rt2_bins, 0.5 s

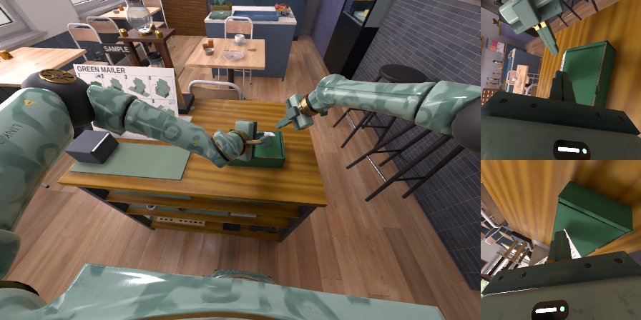R 644 -96 933, 23 53 -82, -79 -39 -48, 0. L 551 -21 961, 75 -47 -46, -53 -1 -85, 0. Base. Head 6 53. Camera 147 6 1346, 60 6 -80, 10 -100 0

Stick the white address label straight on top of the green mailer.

0 128 163 104 128 128 128 255 128 128 89 128 128 128 255 128 128 128 128 128
